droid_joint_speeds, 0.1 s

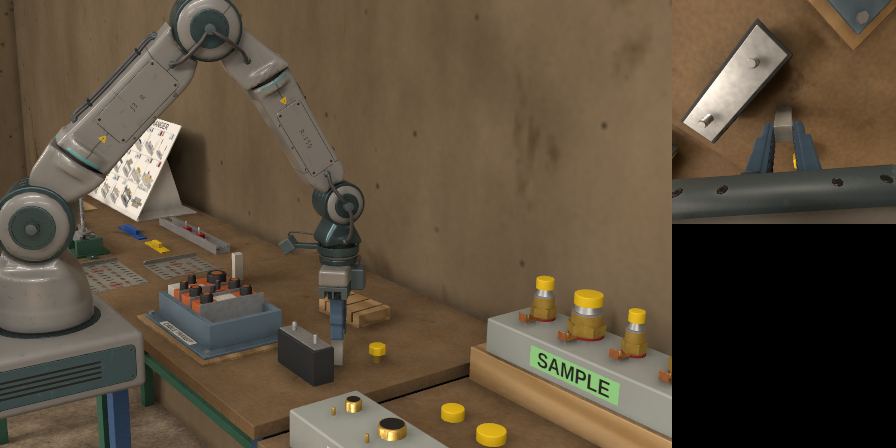R joints 23 37 6 113 -8 30 32, 505 -147 62, 1 -1 -100, 68 74 0, 18. Torso joints 574. Base. Camera -293 -1347 629, 53 81 -26, 84 -55 1

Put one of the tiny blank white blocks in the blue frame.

[-0.04, -0.34, 0.04, 0.11, 0.06, 0.22, 0.02, 1.00, -0.001, 0.000, 0.000, 0.00]
